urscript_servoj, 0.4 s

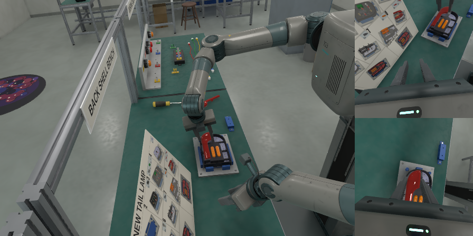R joints 83 11 -101 83 -90 99 161, 573 -71 932, -20 -33 -92, -98 0 21, 45. L joints 104 69 -130 122 -102 29 3, 549 289 974, 36 -47 -81, -79 -61 0, 40. Torso joints 795. Base. Camera 671 804 1705, 2 -80 -60, -99 5 -10
servoj([1.4517, 0.1936, -1.7678, 1.4435, -1.5696, 1.7201, 2.8061]) # right
rq_move(165) # right
servoj([1.8200, 1.2083, -2.2684, 2.1310, -1.7857, 0.5012, 0.0457]) # left
rq_move(176) # left
set_torso([0.795])
set_base([0.000, 0.000, 0.0000])

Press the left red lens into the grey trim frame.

servoj([1.4405, 0.1979, -1.7696, 1.4400, -1.5783, 1.7061, 2.8140]) # right
rq_move(172) # right
set_base([0.000, 0.000, 0.0001])
